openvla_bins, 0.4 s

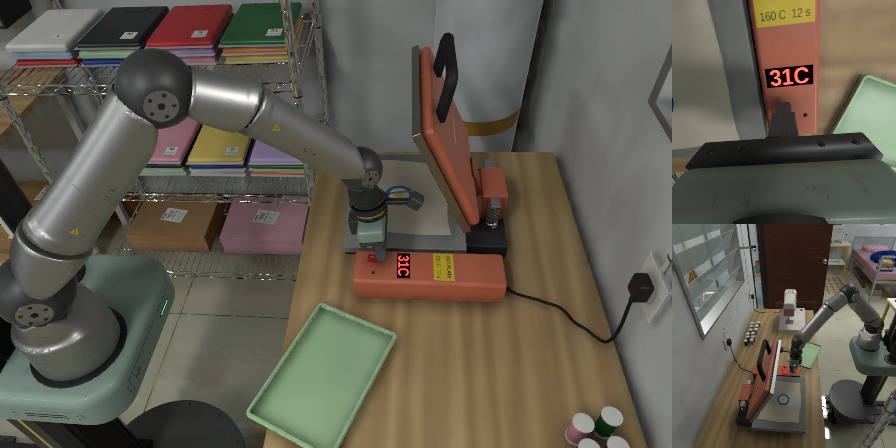R 92 61 1035, 22 70 68, -10 71 -70, 0. Camera 1644, -7 -70 -71

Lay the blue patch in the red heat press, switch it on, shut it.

128 128 128 128 128 128 0
